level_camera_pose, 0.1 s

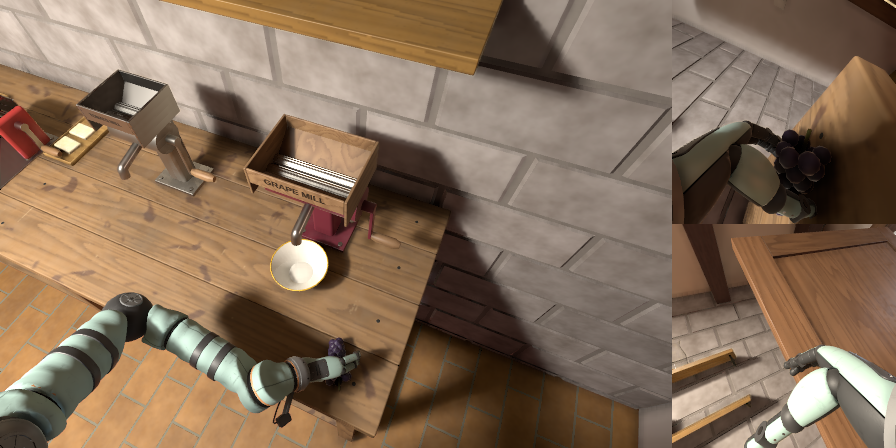R -36 277 -187, -17 5 98, 89 -42 17, 81, tips 13 -10 103, 18 89 104, 3 90 105. L -8 879 209, 26 88 40, -93 34 -13, 65, tips 13 -1 104, 18 -78 105, 4 -79 105. Camera 908, -1 84 55, 100 2 0
R491569203483505598589458517081t500500500i500500500m500500500 L498720302526588540407534487065t500500500i500500500m500500500

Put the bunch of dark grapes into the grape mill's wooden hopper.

L498720302526588540407534487066t500501500m500499500
